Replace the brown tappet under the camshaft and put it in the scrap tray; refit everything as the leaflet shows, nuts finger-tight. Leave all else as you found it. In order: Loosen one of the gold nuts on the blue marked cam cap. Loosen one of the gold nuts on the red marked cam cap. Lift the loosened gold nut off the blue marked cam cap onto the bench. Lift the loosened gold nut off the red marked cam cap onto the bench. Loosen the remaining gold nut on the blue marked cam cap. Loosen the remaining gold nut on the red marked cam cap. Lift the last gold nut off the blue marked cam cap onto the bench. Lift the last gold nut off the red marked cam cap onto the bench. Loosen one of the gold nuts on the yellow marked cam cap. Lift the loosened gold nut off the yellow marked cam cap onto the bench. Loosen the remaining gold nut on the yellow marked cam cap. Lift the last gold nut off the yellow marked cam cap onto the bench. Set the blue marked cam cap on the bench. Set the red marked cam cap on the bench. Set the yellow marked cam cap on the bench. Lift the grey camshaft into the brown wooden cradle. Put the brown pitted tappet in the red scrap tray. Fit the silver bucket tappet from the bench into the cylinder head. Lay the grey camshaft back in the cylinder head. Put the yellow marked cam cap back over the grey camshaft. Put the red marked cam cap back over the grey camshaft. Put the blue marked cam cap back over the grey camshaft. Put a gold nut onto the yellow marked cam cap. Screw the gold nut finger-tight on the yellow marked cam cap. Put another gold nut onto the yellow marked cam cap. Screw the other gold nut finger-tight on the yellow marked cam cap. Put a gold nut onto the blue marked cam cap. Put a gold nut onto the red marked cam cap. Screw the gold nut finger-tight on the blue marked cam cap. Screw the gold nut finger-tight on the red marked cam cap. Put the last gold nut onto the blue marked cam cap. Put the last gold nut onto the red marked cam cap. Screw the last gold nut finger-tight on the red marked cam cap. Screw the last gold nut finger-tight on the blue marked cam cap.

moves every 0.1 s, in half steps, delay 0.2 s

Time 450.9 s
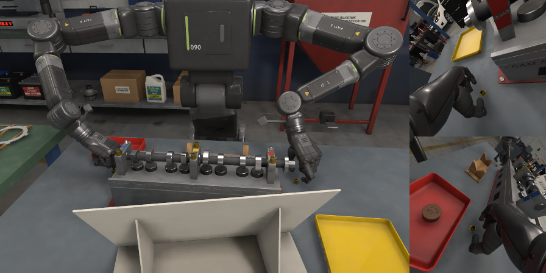C530 R425641444500600500599500488023t516520606i516574608m506543574r490540566l479539560e373548500 L570641427500600500461500592024t516480607i517426608m506457574r490459566l479461560e629556466

hold
L500498500
hold
R500500500 L502498500
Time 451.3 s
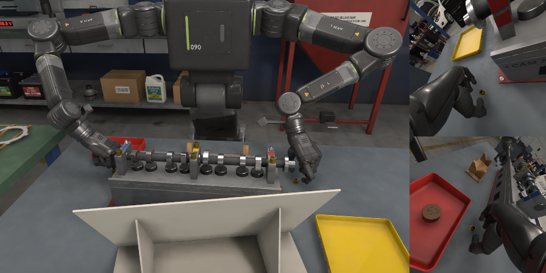C530 R425641444500600500599500488023t516520606i516574608m506543574r490540566l479539560e373548500 L570641427500600500461500592024t516480607i517426608m506457574r490459566l479461560e629556466

L502498498
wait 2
R500498500
Ri500498500 Lt500498500i500502500
R502504500t501504500i501495500 L498506502t501495500i501505500
